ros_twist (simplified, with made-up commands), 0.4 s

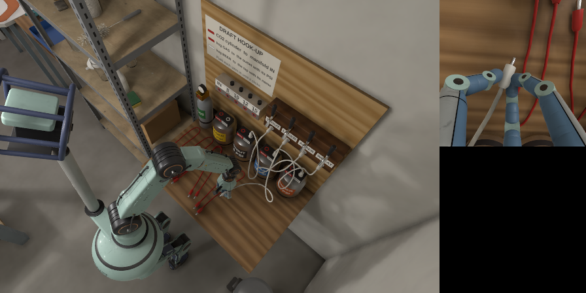R 391 -181 80, -15 2 -99, 46 89 -5, 6, tips 0 -24 145, 5 1 147, -5 1 147. Base. Camera 4 -505 1444, 36 33 -87, 68 -74 0

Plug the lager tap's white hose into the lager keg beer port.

twist: {linear: {x: -0.012, y: 0.224, z: 0.012}, angular: {x: -0.29, y: 0.15, z: -0.29}}
gripper: {position: 0.037}
thumb: {thumb_x: 0.000, thumb_y: 0.000, thumb_z: 0.000}
index: {index_x: 0.000, index_y: 0.000, index_z: 0.000}
middle: {middle_x: 0.000, middle_y: 0.000, middle_z: 0.000}
cmd_vel: {linear: {x: 0.000, y: 0.000}, angular: {z: 0.000}}
